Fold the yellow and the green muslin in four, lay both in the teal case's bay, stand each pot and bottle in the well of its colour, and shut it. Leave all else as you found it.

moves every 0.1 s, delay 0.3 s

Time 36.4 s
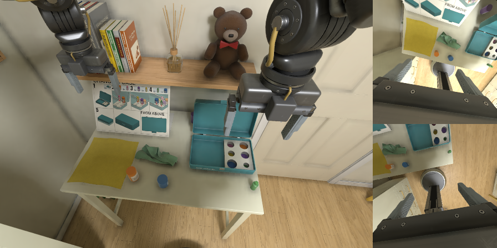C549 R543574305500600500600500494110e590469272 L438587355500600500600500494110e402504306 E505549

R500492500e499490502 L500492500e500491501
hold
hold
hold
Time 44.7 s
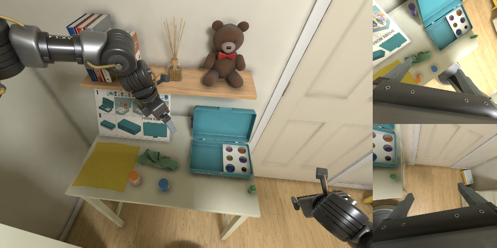C549 R612649301540579547588453504110e649611224 L494624353533594510553490416110e416542326 E505549

L571507470512515479500e516563498
L567499472513511479500e515566492
L560494474513507479500e514566487
L551489478513502480500e513565481
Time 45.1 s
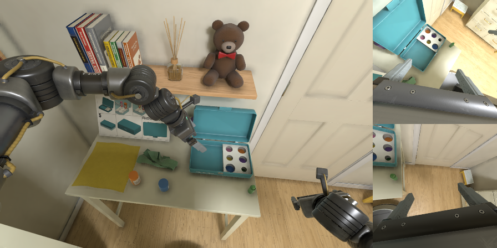C549 R612648300540579547588453504110e649611223 L521630343557582512527494404110e421559328 E505549

L543486483512498482500e513565476
L533485489511494484500e513563471
L522487495509490487500e512561466
L513490501507487490500e512558461
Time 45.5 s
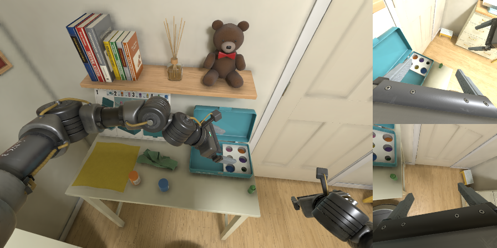C549 R612649301540579547588453504110e649611223 L548627333579557522521508402110e429593321 E505549

L503494506505486493500e512554458
L493501508502484496500e511549455
L485508508499483499500e511545453
L479514508497483502500e511540451
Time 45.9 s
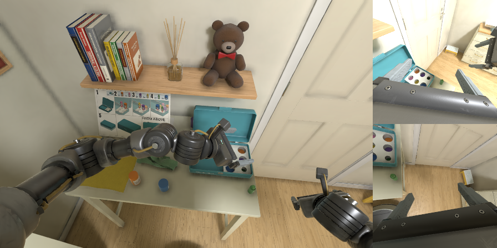C549 R612649301540579547588453504110e649611223 L554623333581542540538515409110e435616306 E505549

L474520506496485505500e510535451
L471525503494486507500e509529452
L469529499492487508500e509525453
L468531496490488508500e508521455
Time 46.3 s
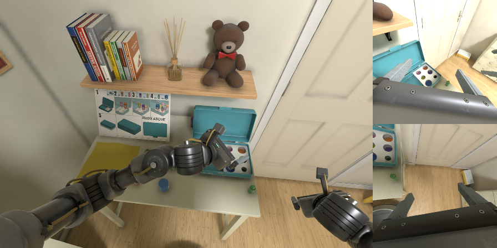C549 R612648301540579547588453504110e649611223 L547627336571544555556513418110e439630291 E505549

L468531492490490508500e506516459
L469531490489491508500e505512463
L472529488490493507500e504509468
L475526487490495507500e502507473
